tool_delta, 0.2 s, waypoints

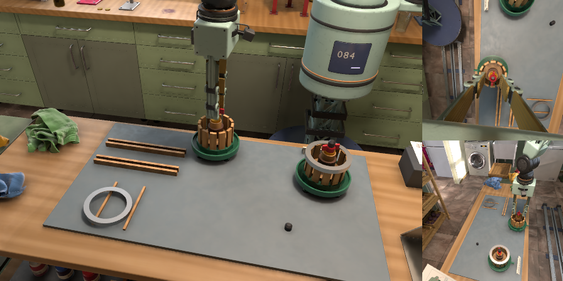R 17 521 808, 0 100 0, -28 0 -96, 46. Camera 687, 1 62 78, 100 -1 0

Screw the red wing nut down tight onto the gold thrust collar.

R483492494500500493501
